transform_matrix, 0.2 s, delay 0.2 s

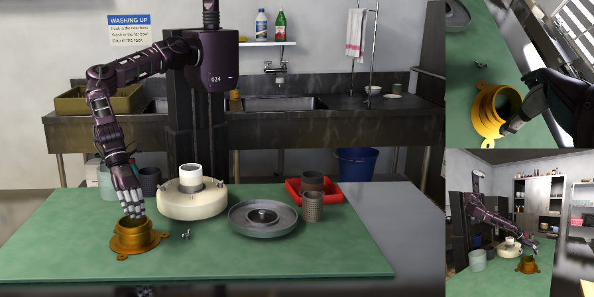R 478 -497 112, 0 0 -100, 100 3 0, 81, tips 13 -15 101, 18 93 102, 3 94 103, -11 94 99, -24 92 83. Base. Camera 1441 -785 601, -82 48 -32, 51 86 -2
matrix: -0.028 1.000 0.001 0.478 1.000 0.028 -0.003 -0.497 -0.003 0.001 -1.000 0.112; gripper: 0.081; thumb: 0.013 -0.015 0.101; index: 0.018 0.093 0.102; middle: 0.003 0.094 0.103; ring: -0.011 0.094 0.099; little: -0.024 0.092 0.083
base: 0.000 0.000 0.000

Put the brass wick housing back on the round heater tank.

matrix: -0.028 1.000 0.001 0.478 1.000 0.028 -0.005 -0.497 -0.005 0.000 -1.000 0.091; thumb: 0.013 -0.012 0.103; index: 0.018 0.089 0.104; middle: 0.003 0.090 0.105; ring: -0.011 0.091 0.101; little: -0.024 0.088 0.085
